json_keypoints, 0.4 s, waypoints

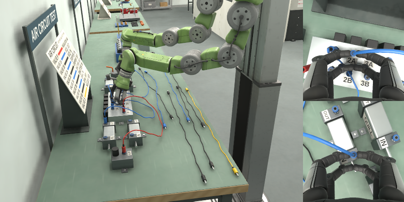R 537 -416 47, 15 37 -91, 93 -37 0, 9, tips 19 -12 129, 18 13 130, -18 6 132, -18 -6 132. L 616 -45 51, 41 7 -91, 15 -99 -1, 8, tips 19 11 130, 18 -13 130, -18 -6 129, -18 5 130. Base. Camera 613 1318 709, -12 -89 -44, -99 15 -4
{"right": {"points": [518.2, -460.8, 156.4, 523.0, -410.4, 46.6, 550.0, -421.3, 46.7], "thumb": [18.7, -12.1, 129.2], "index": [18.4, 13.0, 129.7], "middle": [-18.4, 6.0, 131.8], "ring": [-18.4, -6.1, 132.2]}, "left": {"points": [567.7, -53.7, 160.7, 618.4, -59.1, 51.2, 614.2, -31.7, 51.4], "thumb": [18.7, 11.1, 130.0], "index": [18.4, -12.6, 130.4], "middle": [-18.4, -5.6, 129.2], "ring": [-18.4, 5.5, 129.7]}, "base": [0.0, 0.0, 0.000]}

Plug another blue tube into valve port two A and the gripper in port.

{"right": {"points": [517.7, -460.3, 157.6, 517.4, -407.9, 47.8, 554.4, -422.7, 47.9], "thumb": [18.7, -17.6, 129.3], "index": [18.4, 19.8, 130.0], "middle": [-18.4, 14.0, 130.4], "ring": [-18.4, -14.1, 130.8]}, "left": {"points": [568.3, -53.3, 163.9, 618.7, -65.5, 53.9, 612.7, -26.6, 53.9], "thumb": [18.7, 17.3, 131.0], "index": [18.4, -17.2, 130.9], "middle": [-18.4, -20.1, 131.2], "ring": [-18.4, 16.7, 130.7]}, "base": [0.1, 0.0, 0.000]}
